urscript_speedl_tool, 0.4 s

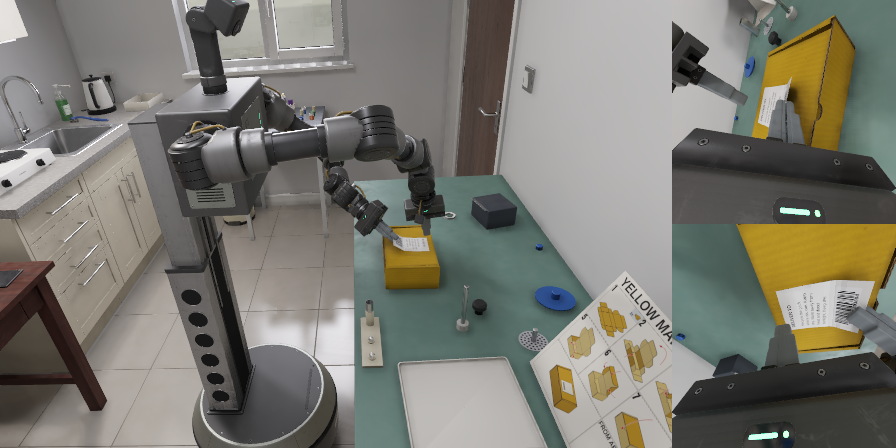R 229 698 1136, 15 96 25, -99 13 8, 0. L 131 726 1151, 68 46 -57, -54 84 3, 0. Base. Camera 829, -3 50 87, 100 7 0

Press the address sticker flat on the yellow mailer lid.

speedl(in_tool([0.008, 0.009, 0.092, 0.01, -0.01, -0.03]), a=5) # right
rq_move(254) # right
speedl(in_tool([0.000, 0.004, 0.001, 0.00, 0.00, 0.00]), a=5) # left
rq_move(255) # left
set_base([0.000, 0.000, 0.000])
